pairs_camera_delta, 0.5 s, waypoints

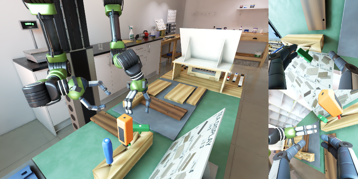R -124 41 583, 85 40 33, -35 92 -20, 41, tips 0 -30 145, 12 28 147, -12 28 147. L 20 96 646, -4 100 -4, 79 5 61, 86, tips 0 52 146, 12 -51 147, -12 -51 147. Base. Camera 534, -1 -89 -46

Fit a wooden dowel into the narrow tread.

R: position x=+0 y=+0 z=+0 grip=+1 thumb thumb_x=+0 thumb_y=+0 thumb_z=+0 index index_x=+0 index_y=+0 index_z=+0 middle middle_x=+0 middle_y=+0 middle_z=+0 | L: position x=+3 y=+7 z=-62 rotation rx=+5.9 ry=+34.7 rz=-1.0 grip=+1 thumb thumb_x=+0 thumb_y=+0 thumb_z=+0 index index_x=+0 index_y=+0 index_z=+0 middle middle_x=+0 middle_y=+0 middle_z=+0 | base forward=+0 left=+0 turn_left=+0.0
